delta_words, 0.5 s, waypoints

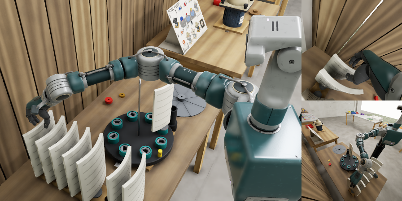R -372 824 826, -1 100 0, -91 -1 42, 31, tips 15 24 124, 23 69 125, 6 70 125, -10 40 66, -21 39 59. Base. Camera 1801, 3 64 76, 100 -4 0

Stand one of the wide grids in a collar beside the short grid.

R right 2 down 17 away 1 tipaway 0 close 14t500508500i500493500m500491500r500500500l500500500
